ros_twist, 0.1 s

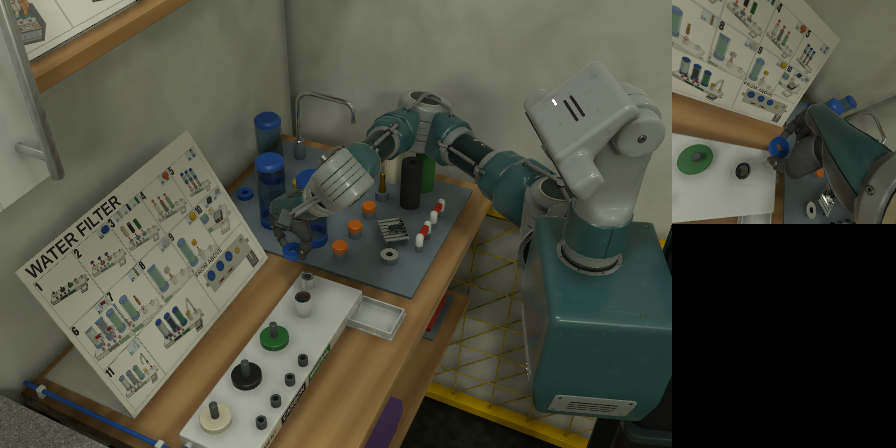R 483 -196 148, 2 -3 -100, 80 -60 3, 18, tips 15 24 124, 15 68 125, 7 45 63, -10 43 56, -22 41 51. Base. Camera 282 708 962, 10 -76 -64, -99 -12 -2

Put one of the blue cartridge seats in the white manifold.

twist: {linear: {x: 0.080, y: 0.228, z: -0.027}, angular: {x: 0.07, y: 0.02, z: 0.41}}
gripper: {position: 0.003}
thumb: {thumb_x: 0.000, thumb_y: 0.000, thumb_z: 0.000}
index: {index_x: 0.000, index_y: 0.000, index_z: 0.000}
middle: {middle_x: 0.000, middle_y: 0.000, middle_z: 0.000}
ring: {ring_x: 0.000, ring_y: 0.000, ring_z: 0.000}
little: {little_x: 0.000, little_y: 0.000, little_z: 0.000}
cmd_vel: {linear: {x: 0.000, y: 0.000}, angular: {z: 0.00}}
